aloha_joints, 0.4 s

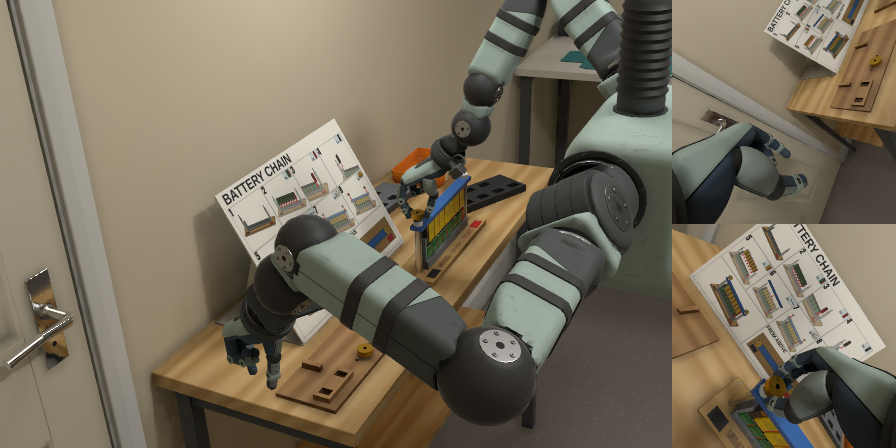R joints 142 18 10 128 10 23 -17, 473 -197 940, 1 0 -100, 99 13 1, 18, tips 11 24 104, 20 56 105, 5 54 105, -8 36 47. L joints 150 98 50 112 74 -3 -93, 412 417 993, -1 0 -100, -94 35 1, 16, tips 13 -19 105, 13 -60 105, 5 -36 62, -9 -34 55. Torso joints 745. Base. Camera -142 1116 1623, 47 -77 -43, -87 -49 -7
[2.615, 1.713, 0.871, 1.960, 1.290, -0.046, -1.616, 0.20, 0.013, -0.019, 0.105, 0.013, -0.060, 0.105, 0.005, -0.036, 0.062, -0.009, -0.034, 0.055, 2.470, 0.308, 0.174, 2.233, 0.183, 0.397, -0.292, 0.23, 0.011, 0.024, 0.104, 0.020, 0.056, 0.105, 0.005, 0.054, 0.105, -0.008, 0.036, 0.047, 0.745, 0.000, 0.000, 0.000]

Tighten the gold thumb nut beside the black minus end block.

[2.614, 1.713, 0.869, 1.956, 1.286, -0.047, -1.619, 0.21, 0.013, -0.019, 0.105, 0.013, -0.059, 0.105, 0.005, -0.036, 0.063, -0.009, -0.034, 0.054, 2.401, 0.000, 0.400, 2.166, 0.734, 0.206, 0.782, 0.04, 0.017, 0.039, 0.099, 0.019, 0.048, 0.103, 0.004, 0.047, 0.103, -0.008, 0.036, 0.046, 0.745, 0.000, 0.000, 0.000]
